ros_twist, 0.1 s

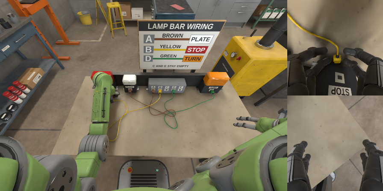R 282 -539 952, 24 -24 -94, -62 -79 4, 126, tips 18 -74 147, 18 74 147, -18 74 147, -18 -74 147. L 565 240 836, 28 13 -95, -42 91 0, 32, tips 18 24 131, 18 -24 131, -18 -17 147, -18 30 147. Base. Head 0 54. Camera 105 -1 1490, 58 0 -81, 0 -100 0

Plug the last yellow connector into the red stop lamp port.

right_twist: {linear: {x: 0.000, y: 0.000, z: 0.000}, angular: {x: 0.00, y: 0.00, z: 0.00}}
right_gripper: {position: 0.126}
right_thumb: {thumb_x: 0.000, thumb_y: 0.000, thumb_z: 0.000}
right_index: {index_x: 0.000, index_y: 0.000, index_z: 0.000}
right_middle: {middle_x: 0.000, middle_y: 0.000, middle_z: 0.000}
right_ring: {ring_x: 0.000, ring_y: 0.000, ring_z: 0.000}
left_twist: {linear: {x: 0.000, y: 0.003, z: -0.006}, angular: {x: 0.00, y: 0.00, z: 0.00}}
left_gripper: {position: 0.031}
left_thumb: {thumb_x: 0.000, thumb_y: 0.000, thumb_z: 0.000}
left_index: {index_x: 0.000, index_y: 0.000, index_z: 0.000}
left_middle: {middle_x: 0.000, middle_y: 0.000, middle_z: 0.000}
left_ring: {ring_x: 0.000, ring_y: 0.000, ring_z: 0.000}
cmd_vel: {linear: {x: 0.000, y: 0.000}, angular: {z: 0.00}}
head: {pan: 0.00, tilt: 0.00}
